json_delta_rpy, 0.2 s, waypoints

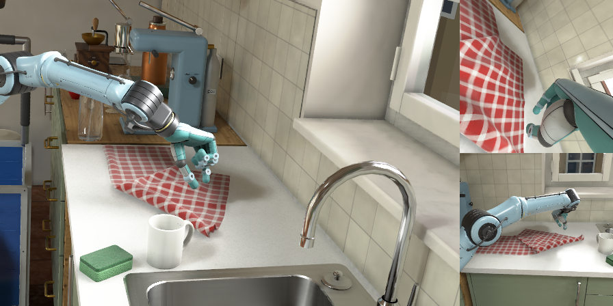R 818 691 96, 30 31 -90, -58 81 8, 11, tips 19 35 147, 19 76 148, 8 52 88, -12 48 78, -25 47 70. Camera 2249 284 711, -89 30 -34, 28 95 11

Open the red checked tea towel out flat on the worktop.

{"arm": {"position": {"x": -75.1, "y": -6.6, "z": -2.9}, "rotation": {"roll": -8.7, "pitch": 8.4, "yaw": -0.7}, "grip": 0.01, "thumb": {"thumb_x": 0.0, "thumb_y": 10.0, "thumb_z": -2.0}, "index": {"index_x": 1.0, "index_y": -9.0, "index_z": -2.0}, "middle": {"middle_x": 0.0, "middle_y": 0.0, "middle_z": -2.0}, "ring": {"ring_x": 0.0, "ring_y": 0.0, "ring_z": -2.0}, "little": {"little_x": 0.0, "little_y": 0.0, "little_z": -2.0}}}
